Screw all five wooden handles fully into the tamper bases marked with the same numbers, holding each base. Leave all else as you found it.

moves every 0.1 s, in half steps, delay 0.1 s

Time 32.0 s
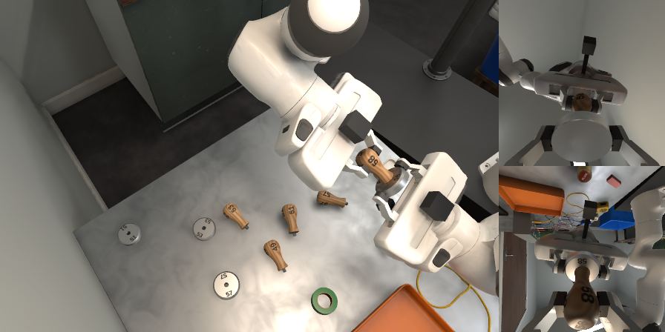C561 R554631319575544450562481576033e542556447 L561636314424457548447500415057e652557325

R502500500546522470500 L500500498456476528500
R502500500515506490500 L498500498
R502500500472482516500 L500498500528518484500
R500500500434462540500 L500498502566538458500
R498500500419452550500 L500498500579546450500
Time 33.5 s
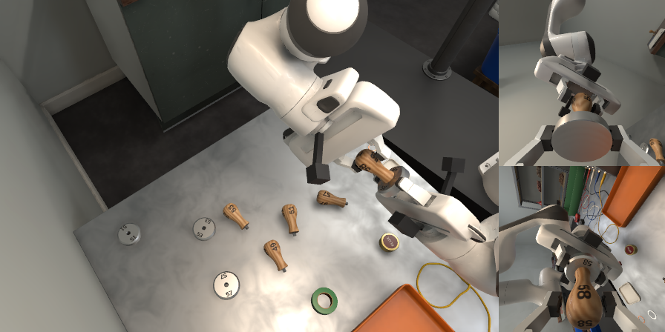C561 R554631319576544452447584492045e541556446 L561636314424457549499575566057e652557324

R502500500418454552500 L500500500581546450500
R500500500418454552500 L498500500582546448500
R500500500419454550500 L500498500580546448500
R500500500419454550500 L500498502579546450500
R502500500419454550500 L500498500581546450500
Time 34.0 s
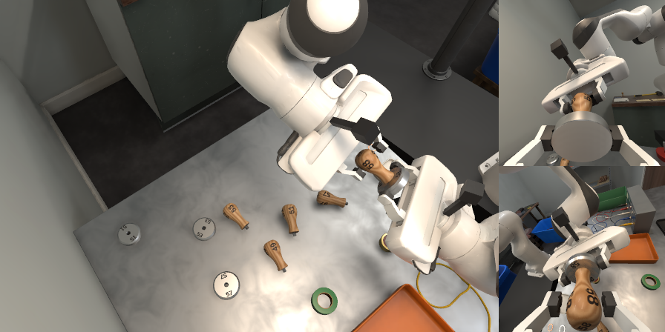C561 R554631319576544452439524425045e541556446 L561636314424457549552504585057e652557324

R500500500419454550500 L500498500581546450500
R498500500419454550500 L500498500581546450500
R500500500419454550500 L500500500581546450500
R500500500421456550500 L500500500579546450500
R500500502425458548500 L500498500575544452500
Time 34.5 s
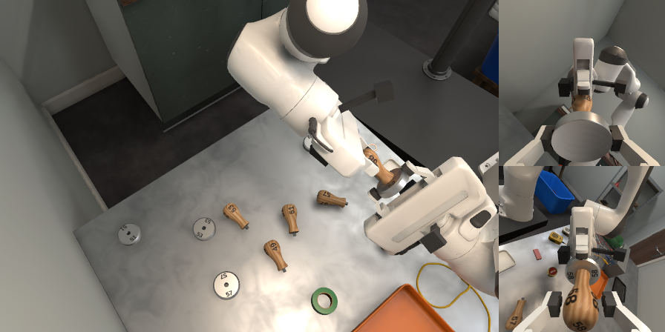C561 R554631319576544452494431428045e541556446 L561636314424456549557420516057e652557323

R500500502432462543460 L500498502566538456500
R500500500456474526460 L500498502544524472500
R500500500480488511460 L500500500520510489500
R500500500494496503460 L498500498506504497500
R500498500500500500490 L500500500
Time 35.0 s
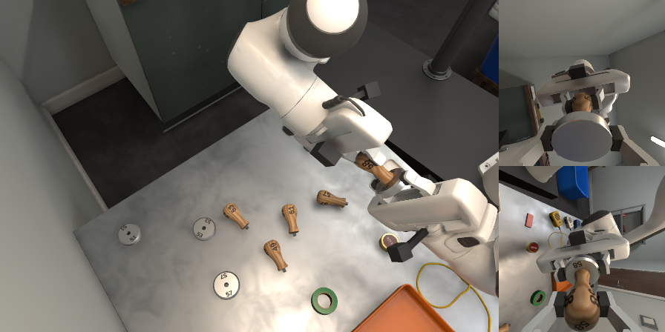C561 R554632319576544452525412460033e541556447 L561636314424456548536410476057e652557324

R502498500500500500490
R500498500500500500490
hold
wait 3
R500500500520512487500 L500500500465480522500
R500500500538522475500 L500500500430460543500
